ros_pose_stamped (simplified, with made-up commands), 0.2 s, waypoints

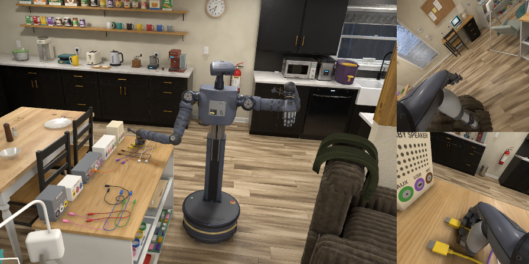R 53 -664 -4, -2 -36 -93, -100 7 0, 0, tips 18 36 106, 19 54 108, 6 43 74, -10 40 66, -22 39 59. L 410 453 472, 0 0 -100, -100 0 0, 96, tips 15 12 123, 21 -106 124, 4 -106 125, -13 -107 122, -28 -104 102. Base. Camera 2265 111 1198, -90 -10 -42, -13 99 4
right_pose: {position: {x: 0.0534, y: -0.6641, z: -0.0044}, orientation: {x: 0.672, y: -0.717, z: 0.125, w: 0.134}}
right_gripper: {position: 0.0000}
right_thumb: {thumb_x: 0.0179, thumb_y: 0.0358, thumb_z: 0.1059}
right_index: {index_x: 0.0190, index_y: 0.0538, index_z: 0.1077}
right_middle: {middle_x: 0.0064, middle_y: 0.0433, middle_z: 0.0736}
right_ring: {ring_x: -0.0097, ring_y: 0.0401, ring_z: 0.0656}
right_little: {little_x: -0.0215, little_y: 0.0392, little_z: 0.0594}
left_pose: {position: {x: 0.4101, y: 0.4526, z: 0.4720}, orientation: {x: 0.707, y: -0.707, z: 0.000, w: 0.000}}
left_gripper: {position: 0.0960}
left_thumb: {thumb_x: 0.0150, thumb_y: 0.0120, thumb_z: 0.1231}
left_index: {index_x: 0.0211, index_y: -0.1056, index_z: 0.1242}
left_middle: {middle_x: 0.0040, middle_y: -0.1062, middle_z: 0.1253}
left_ring: {ring_x: -0.0126, ring_y: -0.1069, ring_z: 0.1215}
left_little: {little_x: -0.0282, little_y: -0.1044, little_z: 0.1022}
base: {forward: 0.0000, left: 0.0000, turn_left: 0.000}

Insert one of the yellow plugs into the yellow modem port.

right_pose: {position: {x: 0.0535, y: -0.6640, z: -0.0034}, orientation: {x: 0.672, y: -0.717, z: 0.125, w: 0.133}}
right_thumb: {thumb_x: 0.0179, thumb_y: 0.0390, thumb_z: 0.1051}
right_index: {index_x: 0.0192, index_y: 0.0508, index_z: 0.1060}
right_middle: {middle_x: 0.0064, middle_y: 0.0432, middle_z: 0.0709}
right_ring: {ring_x: -0.0097, ring_y: 0.0399, ring_z: 0.0630}
right_little: {little_x: -0.0205, little_y: 0.0392, little_z: 0.0565}
left_pose: {position: {x: 0.4101, y: 0.4520, z: 0.4723}, orientation: {x: 0.707, y: -0.707, z: 0.000, w: 0.000}}
base: {forward: -0.0001, left: 0.0000, turn_left: -0.001}
